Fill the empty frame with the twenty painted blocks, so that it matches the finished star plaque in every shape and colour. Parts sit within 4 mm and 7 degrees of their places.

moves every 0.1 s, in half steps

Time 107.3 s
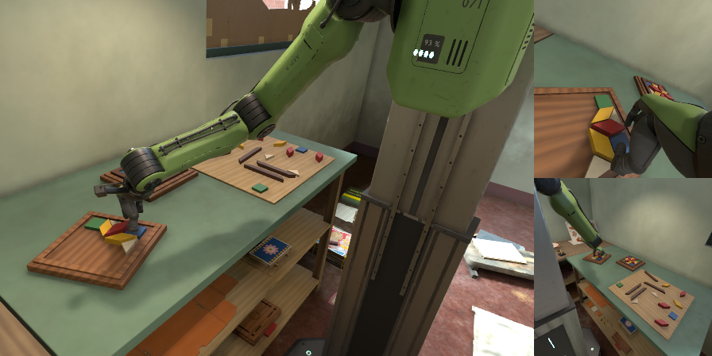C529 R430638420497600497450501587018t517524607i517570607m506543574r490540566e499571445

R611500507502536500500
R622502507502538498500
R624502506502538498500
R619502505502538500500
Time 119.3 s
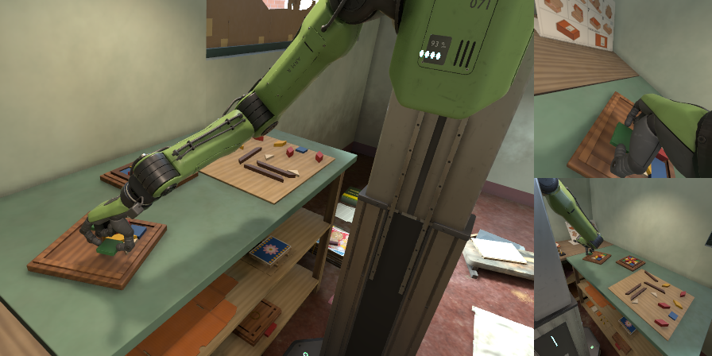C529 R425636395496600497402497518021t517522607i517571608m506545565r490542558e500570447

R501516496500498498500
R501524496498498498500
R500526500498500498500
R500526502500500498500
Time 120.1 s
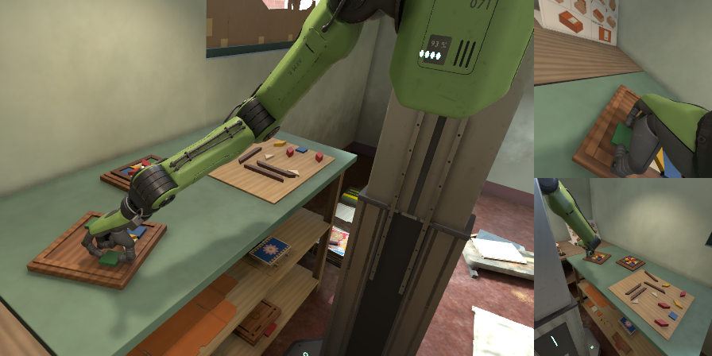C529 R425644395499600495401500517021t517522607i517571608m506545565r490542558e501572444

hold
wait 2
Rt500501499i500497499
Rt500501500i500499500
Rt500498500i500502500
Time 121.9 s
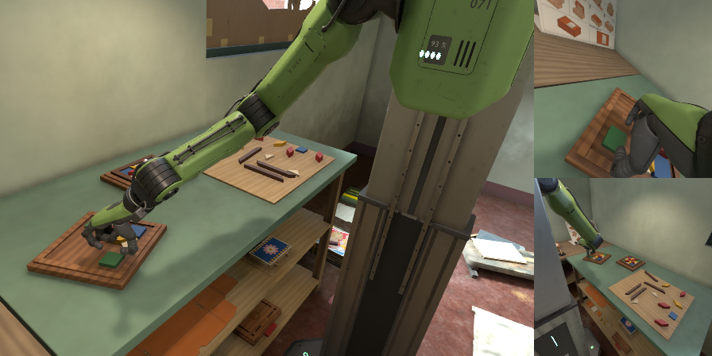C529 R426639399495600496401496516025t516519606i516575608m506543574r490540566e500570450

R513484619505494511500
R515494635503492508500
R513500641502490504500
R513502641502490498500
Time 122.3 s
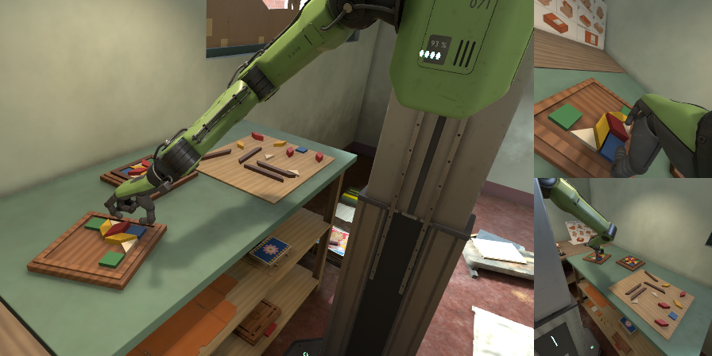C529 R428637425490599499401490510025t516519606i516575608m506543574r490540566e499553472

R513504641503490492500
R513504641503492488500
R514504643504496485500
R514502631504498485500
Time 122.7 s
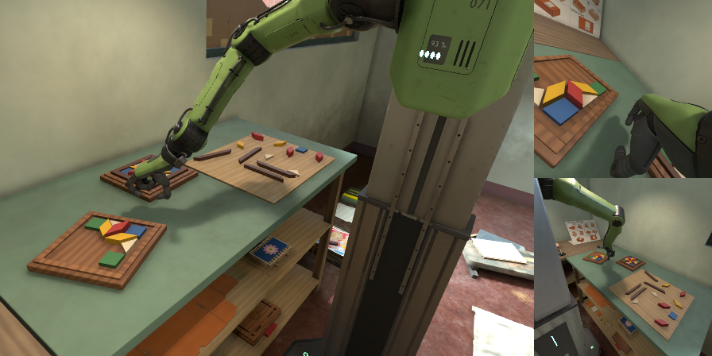C529 R430638454497600500400497505025t516519606i516575608m506543574r490540566e493533481

R513500607502500486500
R509498571
R504498536501500496500
hold
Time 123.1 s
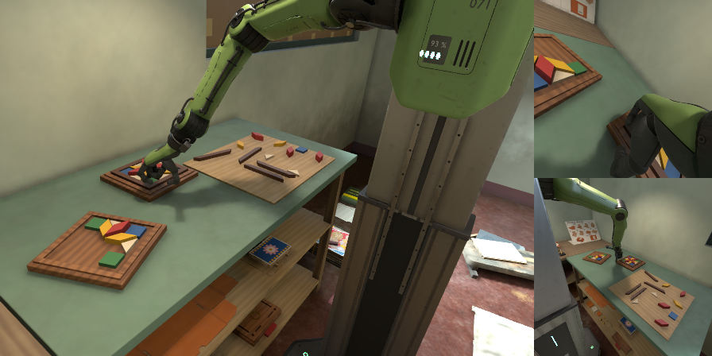C529 R432638470504600501400504505025t516519606i516575608m506543574r490540566e492527483

hold
hold
B500500497
B500500489
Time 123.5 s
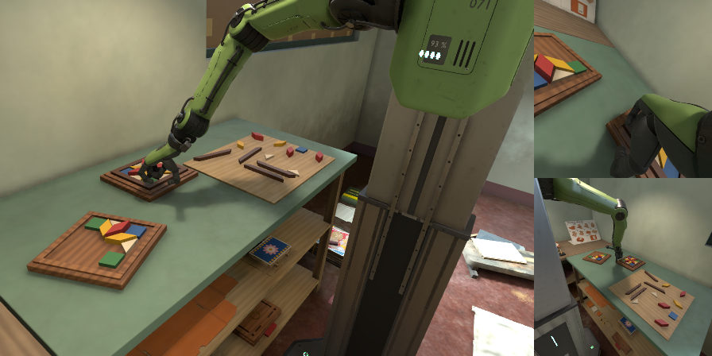C529 R432638471504600501400504505025t516519606i516575608m506543574r490540566e492527483

B500500477
R502500502 B500500463
B500500452
R503500504 B500500441
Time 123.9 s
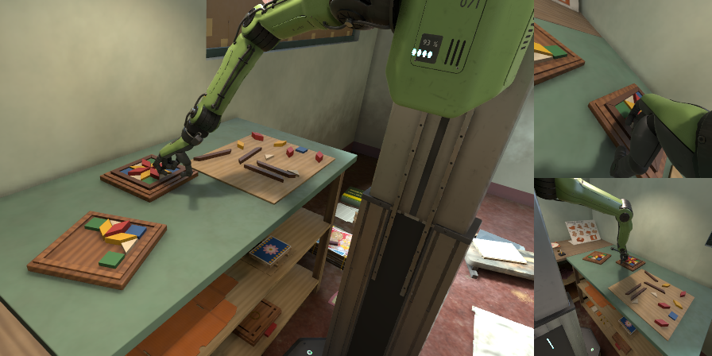C529 R440638488505600501401504516025t516519606i516575608m506543574r490540566e499527491

R500500502500502500500 B500500433
R501500502 B500500426
B500500421
B500500419
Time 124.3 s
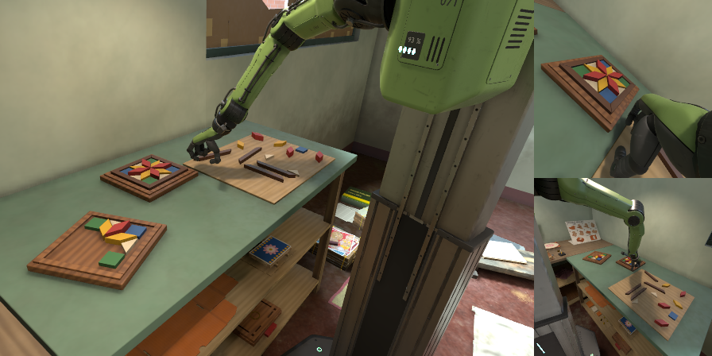C529 R460638517505600500407504537025t516519606i516575608m506543574r490540566e517527507

B500500417
B500500418
B500500421
B500500427
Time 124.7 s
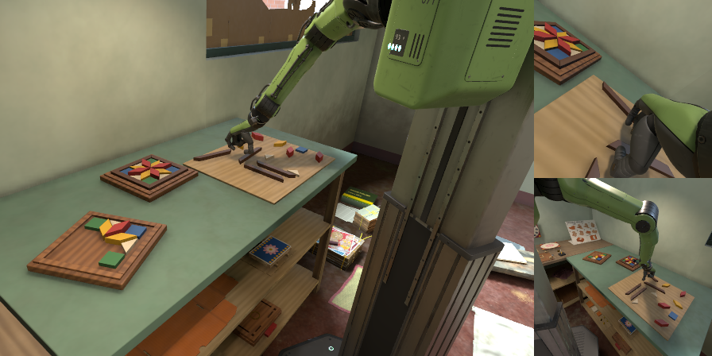C529 R489638543504600499418504557025t516519606i516575608m506543574r490540566e542527521

B500500435
B500500443
B500500453
B500500464
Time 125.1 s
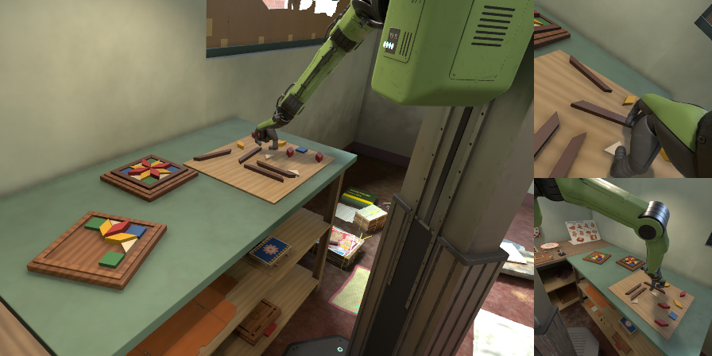C529 R511638557504600498428504569025t516519606i516575608m506543574r490540566e562527526

R497498497 B500500477
B500500490
R497500497500498500500
hold
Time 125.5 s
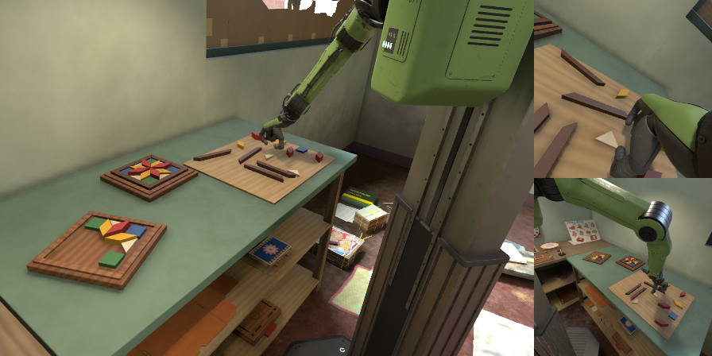C529 R515638558504600498429504571025t516519606i516575608m506543574r490540566e567527527

hold
hold
hold
R495502496502498501500t500501500i500499500
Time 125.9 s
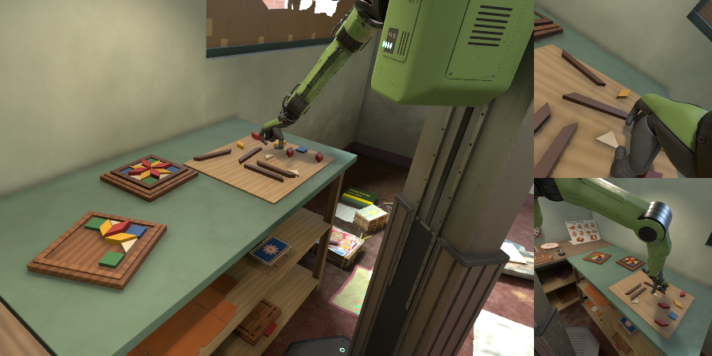C529 R514638558504600498429504571025t516519606i516575608m506543574r490540566e566527527

R490506494500496503500t501503500i501496499m500500498r500500499
R488514492500494503500t500501500i500499500m500500501r500500501
R491520495502494504500t500503499i500497499m500500499r500500499
R494526495502496504500t500499500i500499500m500500501r500500501
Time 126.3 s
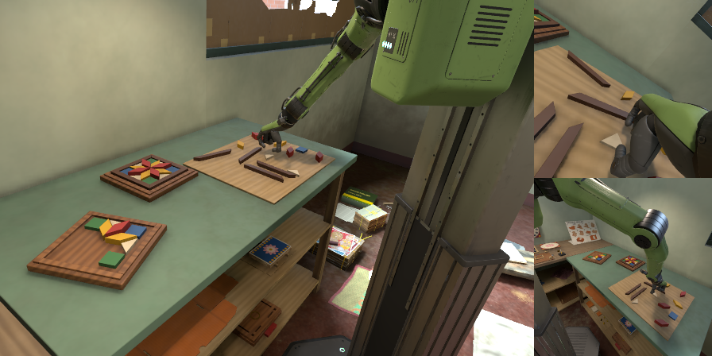C529 R512641557502600499427502568021t516521606i517572607m506544574r490540565e568532526

R495528496502498504500t500501499i500497499m500500499r500500499
R497526497502498504500t501500500i500501500m500500501r500500501
R497524500
R500518500t500500501
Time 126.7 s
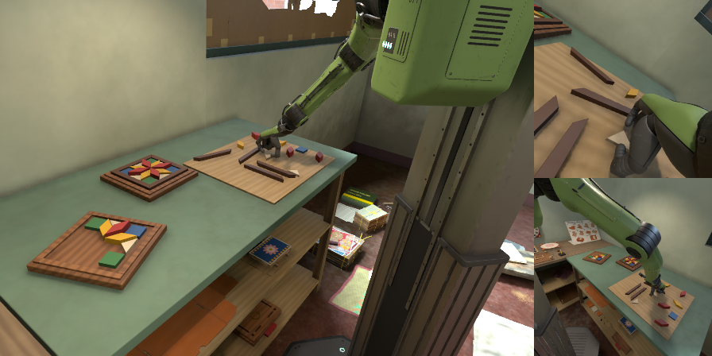C529 R512647557499600500426500567021t517521606i517572607m506543574r490540566e571540522

R500512500502500501500
hold
R498502499
hold
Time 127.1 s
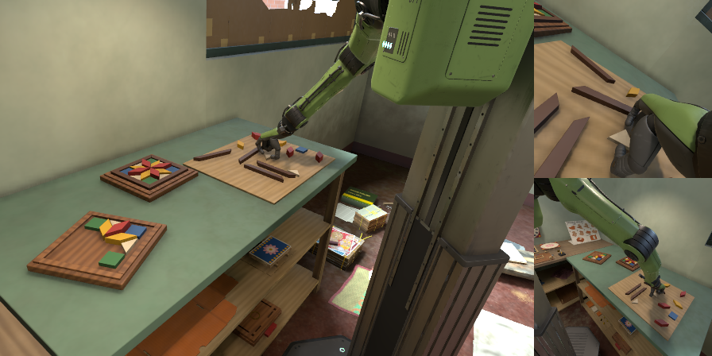C529 R512648557499600500426499567021t517521607i517572607m506544574r490540566e571542520

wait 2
R500500500t501505500i501496501
hold
Ri500495500
Ri500495500
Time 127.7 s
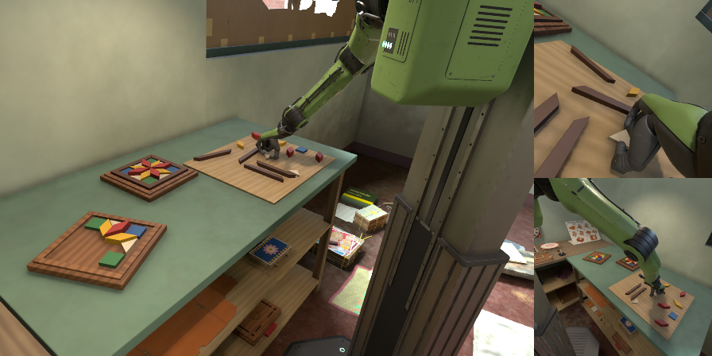C529 R512648557499600500426499567015t517526607i517568608m506544574r490540566e571543520

Rt500501500i500495500
Rt500502500i501495500
Ri500499500
Rt500501499i501498499m500500499r500500499
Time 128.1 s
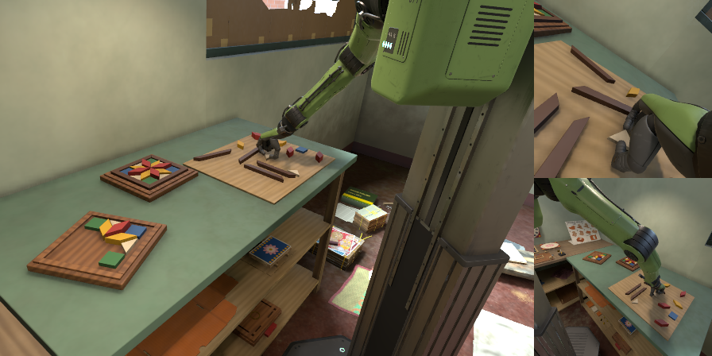C529 R512648557499600500426499567012t517527607i518565608m506544574r490540566e571543520

Rm500500497r500500497
Rt500502499i500496499
Rm500500497r500500497
Rm500500497r500500497
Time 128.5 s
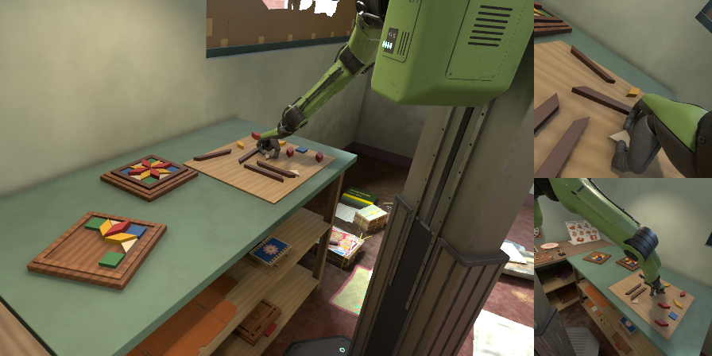C529 R511648557499600500426499567012t517527607i517565608m506544571r490540563e571543520

Rr500501498
R502498501
R500494500
R500488500498500499500
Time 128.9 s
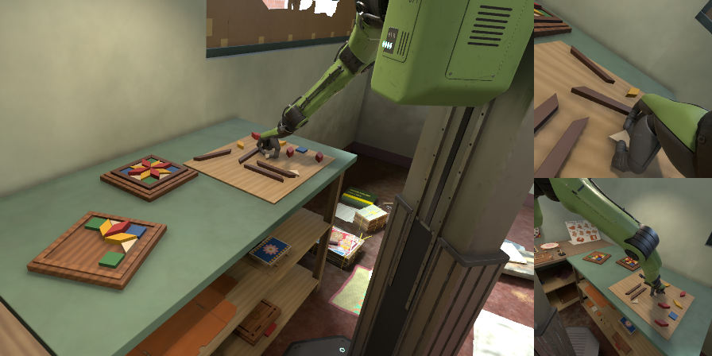C529 R512647557499600500426499567012t518527607i517565609m506544569r490541561e571542521

R500482500
R500476500498500499500
R500472500498502496500
R486466498501508498500
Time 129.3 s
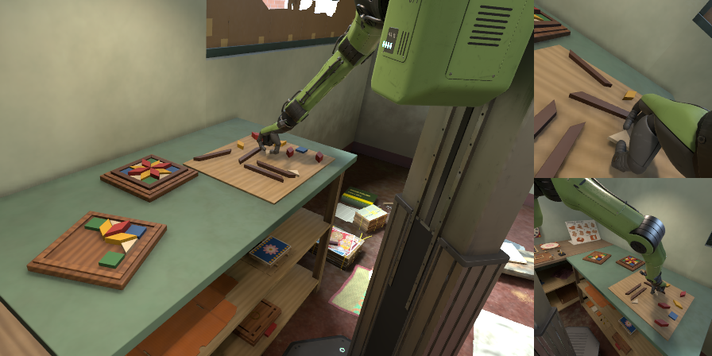C529 R512642557501600499426501568012t518527607i517565609m506544569r490541561e570536524

R466456497506520502500
R447452491512534510500
R439456485517546517500
R434466478518556526500
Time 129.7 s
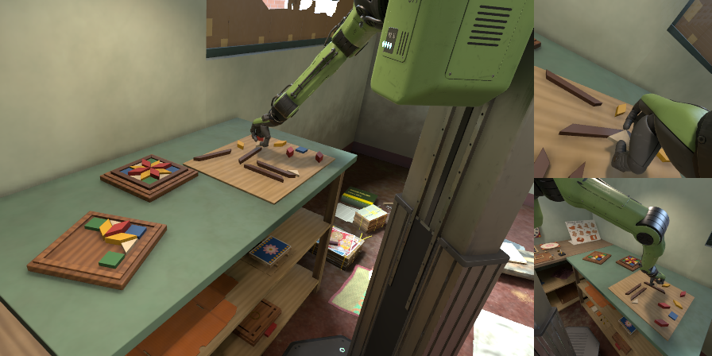C529 R500633556493599509447489584012t518527607i517565609m506544569r490541561e564530526

R431470475516562527500
R425474470513564525500
R421470466509568521500
R420468461503570515500
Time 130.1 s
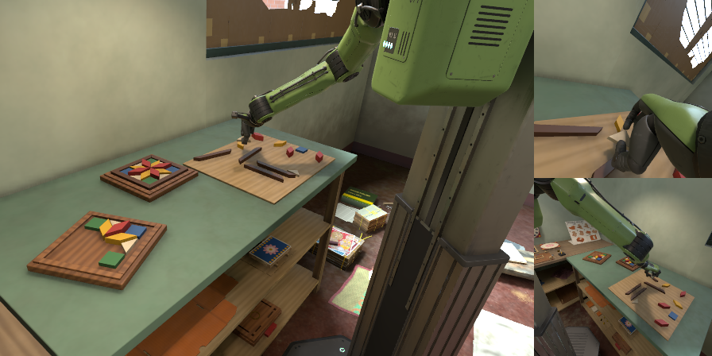C529 R487628551484596521486477596012t518527607i517565609m506544569r490541561e561548518

R422464459498570509500
R424460456492570503500
R428456454486570501500
R434454454482570500500
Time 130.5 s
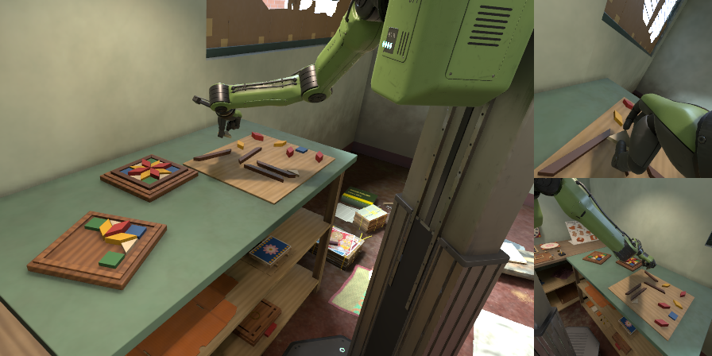C529 R470620540493598521541484590012t518527607i517565609m506544569r490541561e539562503

R438452455480570499500
R447454454480566499500
R456456457480562499500
R466460460483556498500
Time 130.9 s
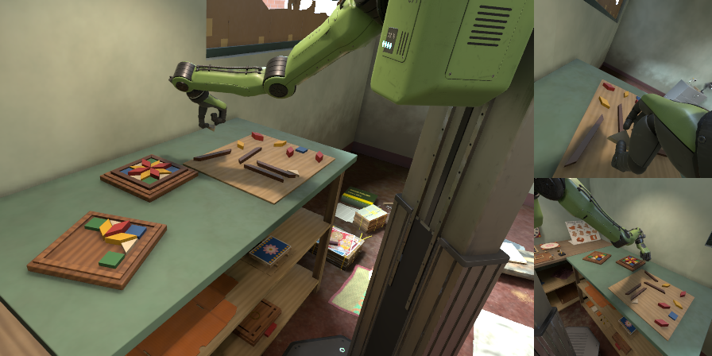C529 R460611531501600508577495563012t518527607i517565609m506544569r490541561e514557492

R475464468486548498500
R485476477491532498500
hold
hold
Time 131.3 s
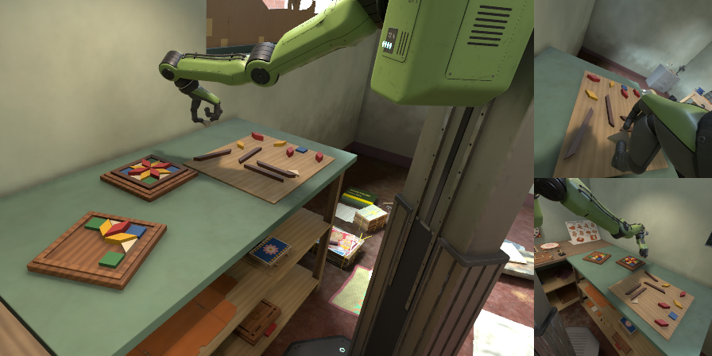C529 R457607527503600502588497548012t518527607i517565609m506544569r490541561e502549487

R502500501500500500500
hold
hold
B500500502
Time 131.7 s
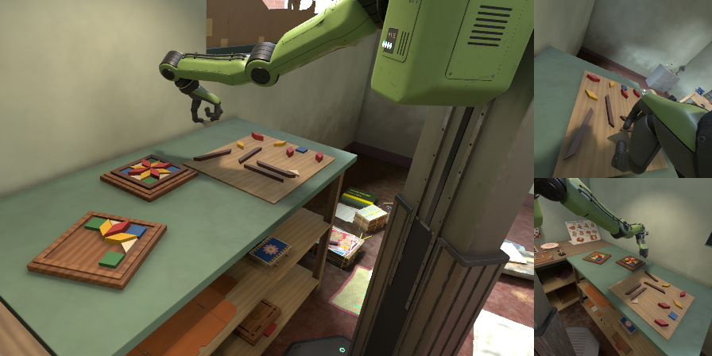C529 R457607527503600502588497548012t518527607i517565609m506544569r490541561e502549487

B500500510
B500500522
B500500535
R497498494 B500500545
